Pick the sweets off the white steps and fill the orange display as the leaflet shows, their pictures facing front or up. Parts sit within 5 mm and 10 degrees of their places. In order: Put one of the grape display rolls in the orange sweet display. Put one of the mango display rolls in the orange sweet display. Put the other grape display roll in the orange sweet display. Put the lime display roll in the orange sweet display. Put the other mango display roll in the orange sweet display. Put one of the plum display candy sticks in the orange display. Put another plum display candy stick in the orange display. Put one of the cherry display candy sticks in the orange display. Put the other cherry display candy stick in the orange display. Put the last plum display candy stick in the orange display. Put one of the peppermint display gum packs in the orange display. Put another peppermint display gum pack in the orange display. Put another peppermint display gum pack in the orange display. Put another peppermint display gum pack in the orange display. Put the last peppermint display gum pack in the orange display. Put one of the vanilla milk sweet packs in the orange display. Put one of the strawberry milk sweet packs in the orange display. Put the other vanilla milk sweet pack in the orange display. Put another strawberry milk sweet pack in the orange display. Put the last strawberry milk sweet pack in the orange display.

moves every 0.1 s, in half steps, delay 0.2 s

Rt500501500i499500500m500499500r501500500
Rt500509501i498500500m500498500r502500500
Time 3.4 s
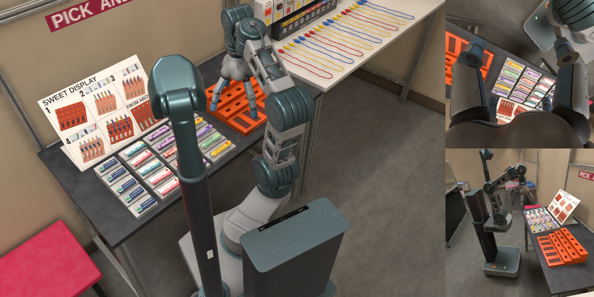C545 R503675483500600500410500456160t500407658i593500658m500593658r407500658e532640424

Rt500530507i480500506m500480506r520500506
Rt500531506i480500506m500480506r520500506
Rt500529502i480500505m500480505r520500505
Rt500518498i480500503m500480503r520500503
Rt500514497i480500502m500480502r520500502
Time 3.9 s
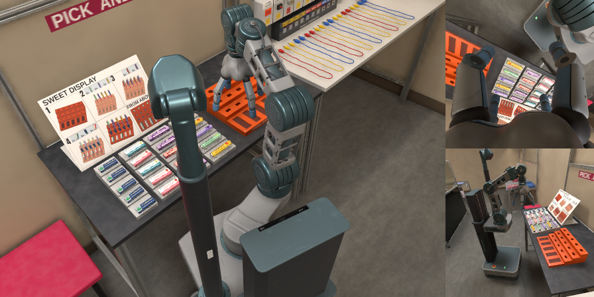C545 R503675483500600500410500456130t500431663i580500662m500580662r420500662e532640424

Rt500513495i480500501m500480501r520500501
Rt500510496i480500500m500480500r520500500
Ri480500498m500480498r520500498
Ri481500497m500480497r519500497
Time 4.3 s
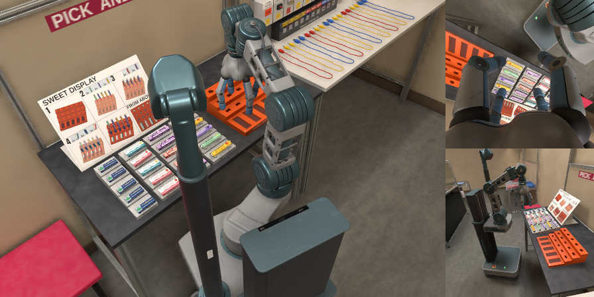C545 R503675483500600500410500456086t500453660i557500665m500557665r443500665e532640424

Ri485500497m500480496r515500497
Ri488500497m500481495r512500497
Ri491500497m500481494r509500497
Ri493500497m500482493r507500497
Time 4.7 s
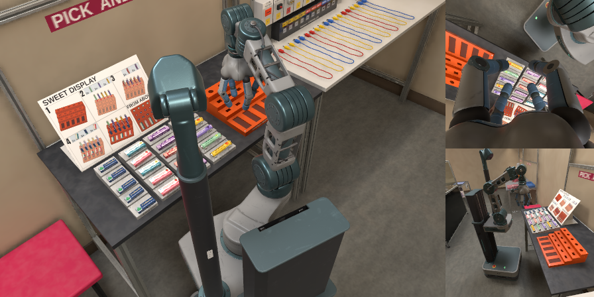C545 R503675483500600500410500456057t500459658i536500663m500534662r464500663e532640424

Ri495500497m500482492r505500497 B500500495
Rm500483491 B500500487
Ri498500498m500484490r502500498 B500500478
Rm500484489 B500500470
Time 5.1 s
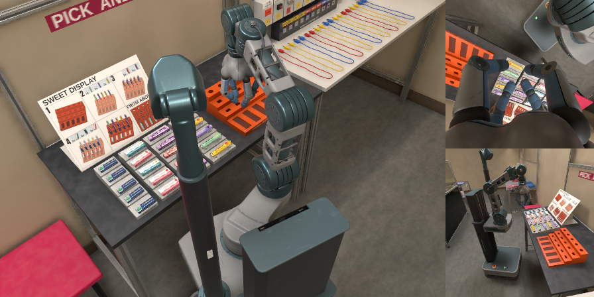C545 R503675483500600500410500457035t500459658i526500659m500513655r474500659e532640424

Rm500485488 B500500462
R502500501m500486488 B500500454
Rm500487487 B500500447
Rm500488487 B500500441
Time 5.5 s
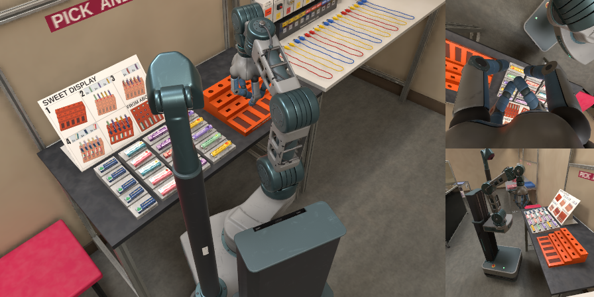C545 R512675483500600500407500464016t500459658i524500657m500494643r476500657e535640422

Rm500492489 B500500436
R501500498m500495491 B500500431
Rm500497493 B500500426
Rm500498493 B500500422
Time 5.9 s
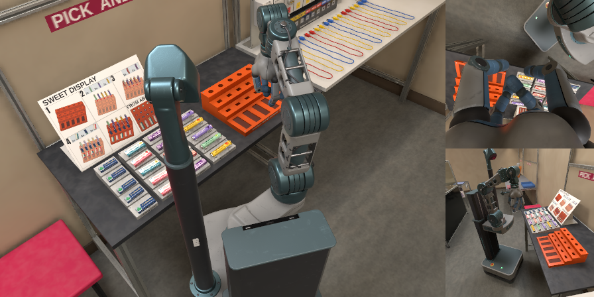C545 R529675481500600500402500481002t500459658i524500657m500480629r476500657e541640417

Rm500498493 B500500420
Rm500499493 B500500418
Rm500499493 B500500417
Rm500499493 B500500417
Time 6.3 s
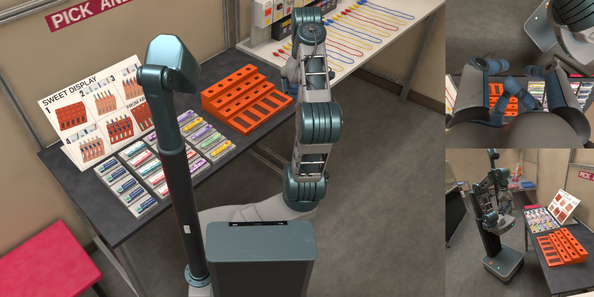C545 R550675474500600500400500504000t500459658i524500657m500477620r476500657e547640409

Rm500500493 B500500419
Rm500500493 B500500420
Rm500500493 B500500423
Rm500500493 B500500426
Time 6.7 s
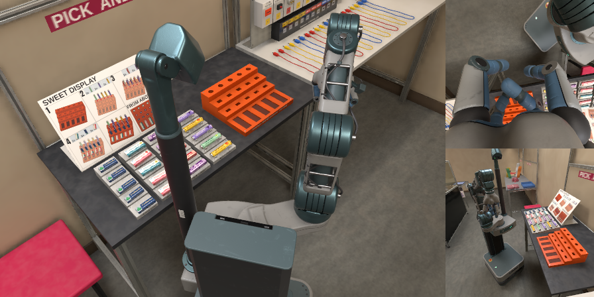C545 R570675461500600500404500529000t500459658i524500657m500475612r476500657e552640399

Rm500500493 B500500431
Rm500501493 B500500436
B500500442
Rm500501497 B500500449
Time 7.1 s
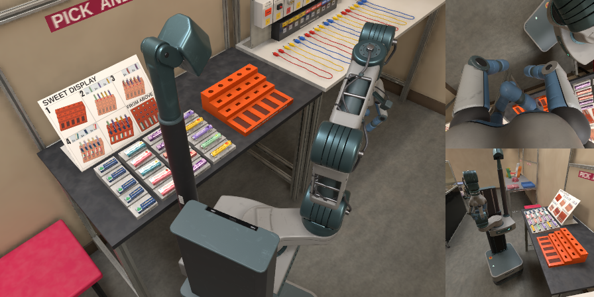C545 R586675446500600500413500549000t500459658i524500657m500476604r476500657e553640389

B500500456
R499500502 B500500464
B500500471
B500500480
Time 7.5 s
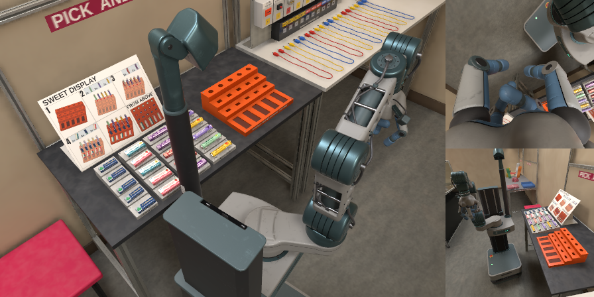C545 R594675433500600500422500563000t500459658i524500657m500477599r476500657e553640382

B500500488
R499500502 B501500496
B509500499
B521500498
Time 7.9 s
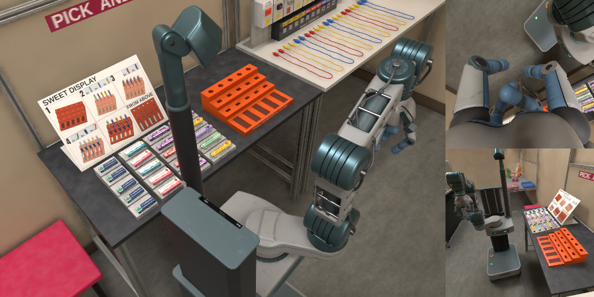C545 R597675427500600500426500568000t500459658i524500657m500477599r476500657e553640379

B534500497
B544500496
B553500494
B559500493
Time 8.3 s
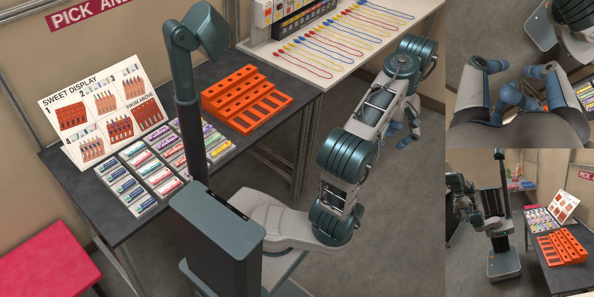C545 R603675433500600500427500568000t500459658i524500657m500477599r476500657e558640385

B562500493
B562499493
B559499492
B553500495
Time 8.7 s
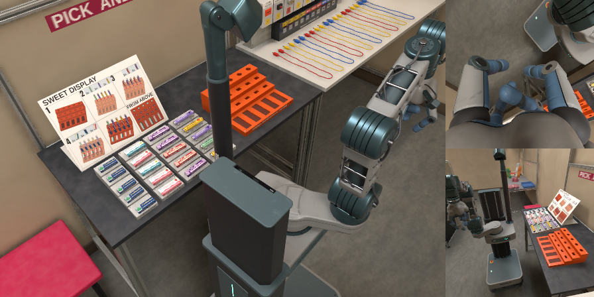C545 R621675450500600500428500569000t500459658i524500657m500477599r476500657e575640402

B545500497
B535500496
R499498497 B522500497
B509500500
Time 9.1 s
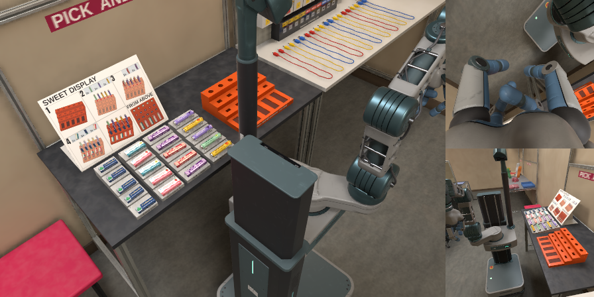C545 R638675465500600500429500571000t500459658i524500657m500477599r476500657e591640418

B501500505
B499500513
B500500523
B500500532
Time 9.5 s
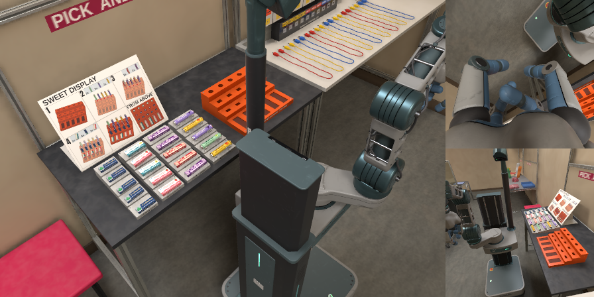C545 R642675468500600500430500571000t500459658i524500657m500477599r476500657e596640422

R499500502 B500500540
B500500548
R499500502 B500500555
B500500561
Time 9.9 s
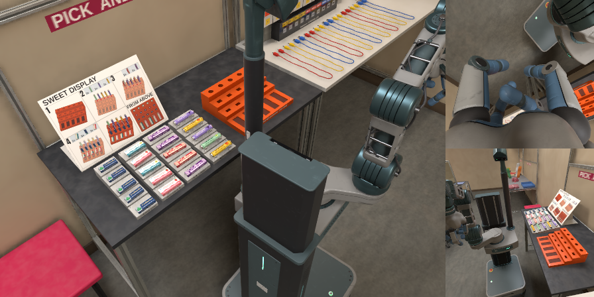C545 R638675476500600500424500564000t500459658i524500657m500477599r476500657e596640426

B500500566
B500500571
B500500576
B500500579
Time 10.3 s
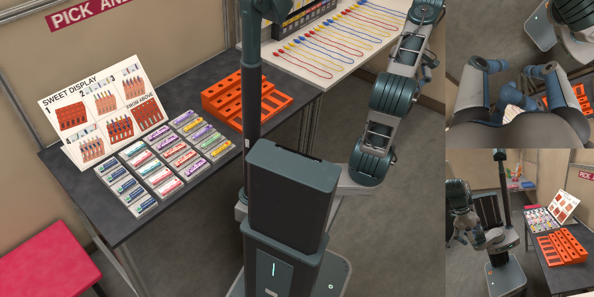C545 R629675491500600500413500550000t500459658i524500657m500477599r476500657e597640434

B499500581
B500500582
R498500499 B500500583
B500500582
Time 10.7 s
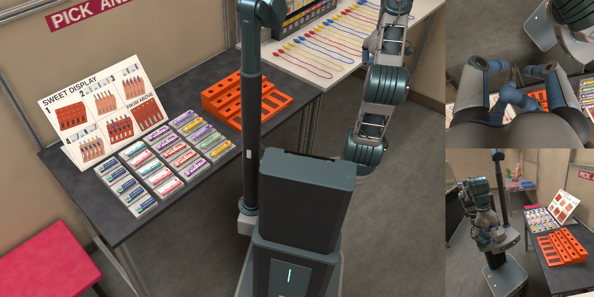C545 R613675507500600500404500528000t500459658i524500657m500477599r476500657e595640444

B500500579
B500500576
B500500572
B500500567
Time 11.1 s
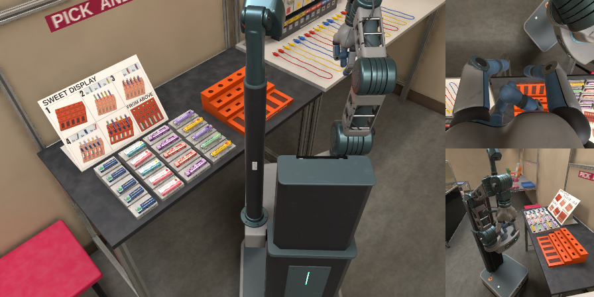C545 R592675519500600500400500504000t500459658i524500657m500477599r476500657e590640454

B500500561
B500500554
B500500547
R502500501 B500500539
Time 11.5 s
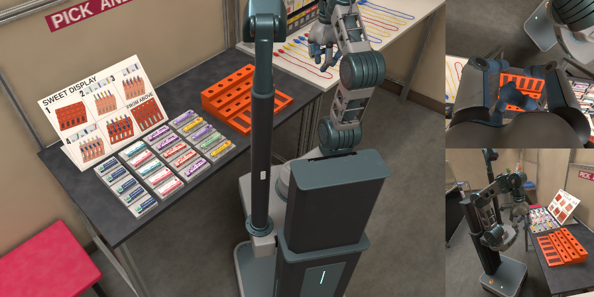C545 R573675526500600500401500483000t500459658i524500657m500477599r476500657e585640461

B500500531
B500500521
B500500512
R503500499
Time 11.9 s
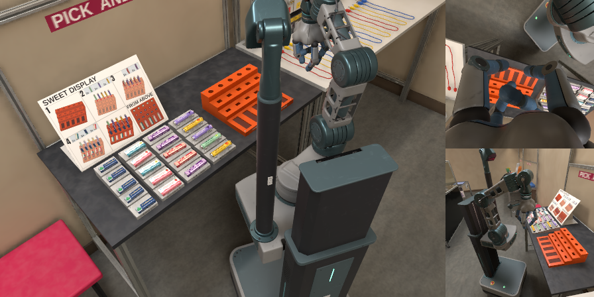C545 R561675528500600500404500471000t500459658i524500657m500477599r476500657e581640465

hold
hold
hold
hold
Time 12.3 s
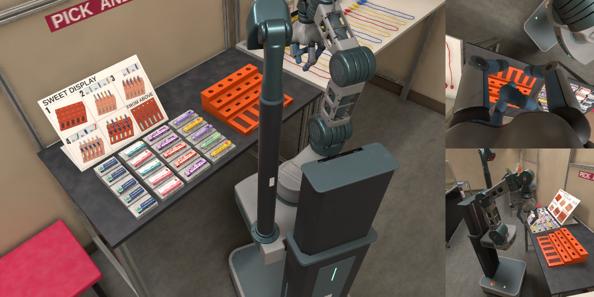C545 R560675528500600500405500469000t500459658i524500657m500477599r476500657e580640465

R500492500e500494500
R500478500e500478500
R500464500e500462500
R500456500e500456500
R500460500e501456498
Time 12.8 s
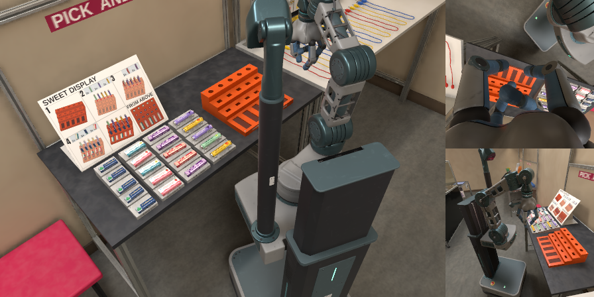C545 R560673528500600500405500469000t500459658i524500657m500477599r476500657e580638465

R500472500e501468498
hold
hold
hold
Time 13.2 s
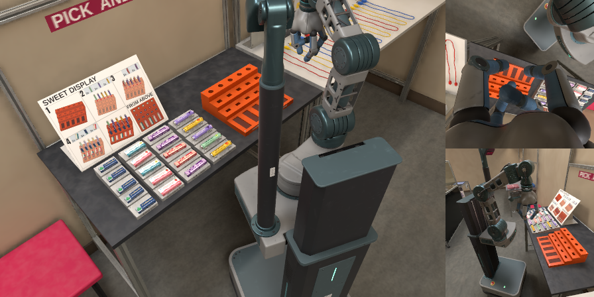C545 R560665528500600500405500469000t500459658i524500657m500477599r476500657e580630465

hold
Rt500507500
Rt500510504
Rt500516500
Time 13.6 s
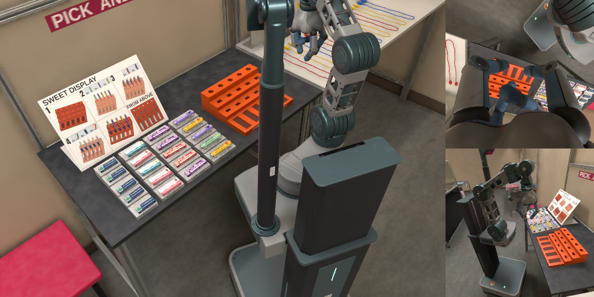C545 R560665528500600500405500469000t500459658i524500657m500477599r476500657e580629465

Rt500526491
Rt500531485
Rt500528483
Rt500522485
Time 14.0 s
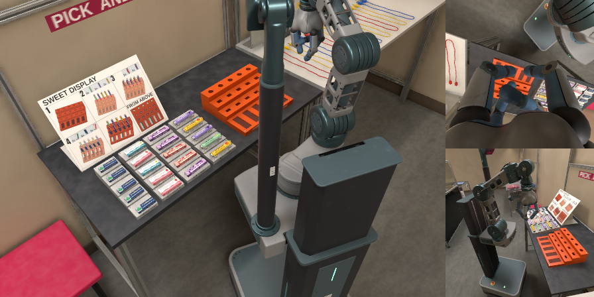C545 R560665528500600500405500469000t500482654i524500657m500477599r476500657e580629465

Rt500519486
Rt500517487
Rt500516487
Rt500515487m500499500
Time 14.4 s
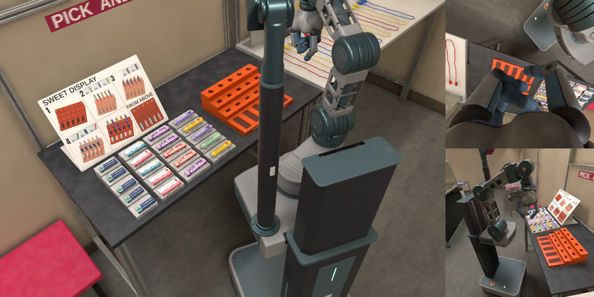C545 R560665528500600500405500469000t500511636i524500657m500477598r476500657e580629465

Rt500513488
hold
R497500501
R496502505500502500500
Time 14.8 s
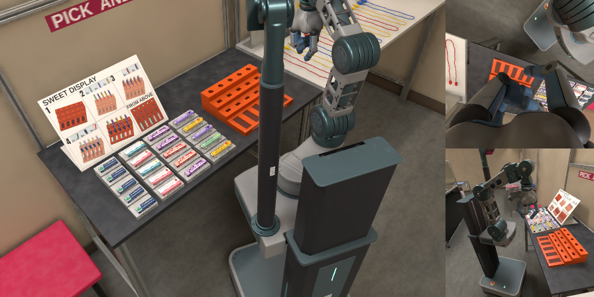C545 R560665528500600500405500469000t500520630i524500657m500481597r476500657e580629465

R494504510500506500500
R489508517501512498500m500495501
R481512525501518498500
R477516532503522499500
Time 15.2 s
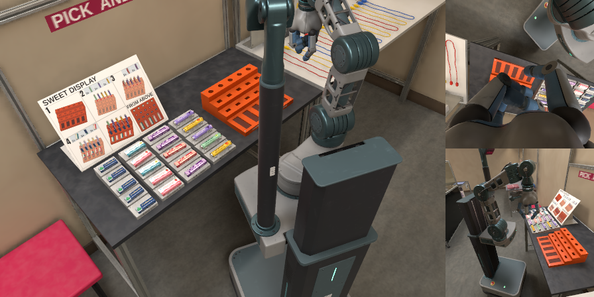C545 R559665529500600500404500472000t500521629i524500657m500481597r476500657e580629466

R472520538503528499500
R466522542503532499500
R457528548502536501500
R450532551504540501500
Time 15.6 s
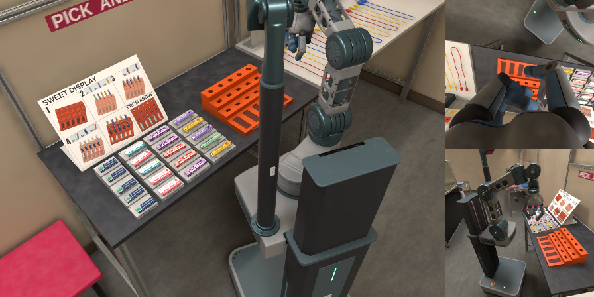C545 R554669536502600501401502489000t500521629i524500657m500481596r476500657e577629471

R444536553504544501500
R435540554503548503500
R429544554502552505500
R424548549501554507500
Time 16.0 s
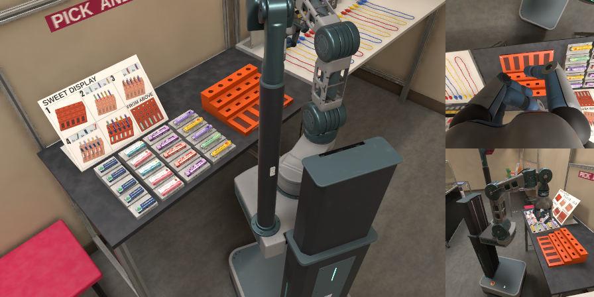C545 R543676547501600502402501519000t500521629i524500657m500481596r476500657e571629480

R418552545500556506500
R411556540497558507500
R406558536496560509500
R403560528493562512500
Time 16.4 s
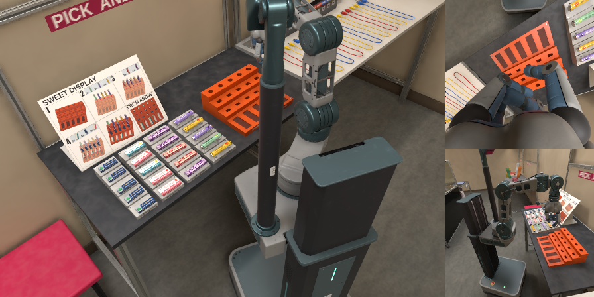C545 R527686556499600502416498555000t500521629i524500657m500481596r476500657e562629491

R399562520490564513500
R396562512489564513500
R397560504485564511500
R398560496483564510500
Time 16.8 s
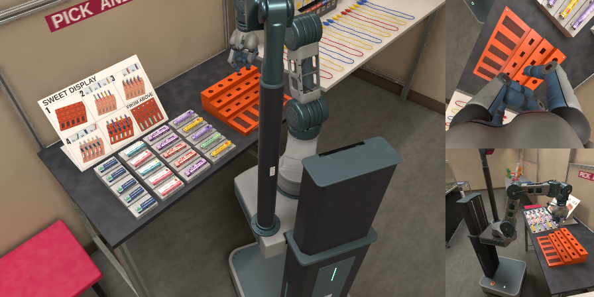C545 R506699562491600498449498586000t500521629i524500657m500481596r476500657e551631502

R401558489479562509500
R404556481477560508500
R408550476475558507500
R414548472474556507500
